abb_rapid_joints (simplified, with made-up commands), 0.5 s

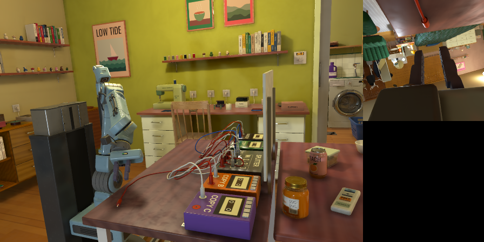R joints -87 13 -131 125 -37 26 -132, 347 -304 72, 27 -70 -66, 95 32 4, 24. Torso joints 173. Base. Camera 853 -972 392, -37 91 -19, 93 36 -7
MoveAbsJ [-86.6,12.8,-131.2,124.7,-36.6,25.6,-131.8], v10, fine, tool0;
g_MoveTo 23.8;
Set_torso [173.2];
Set_base [0.0,0.0,0.0];

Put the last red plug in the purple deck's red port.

MoveAbsJ [-80.3,11.3,-124.9,127.1,-42.8,20.9,-126.9], v60, fine, tool0;
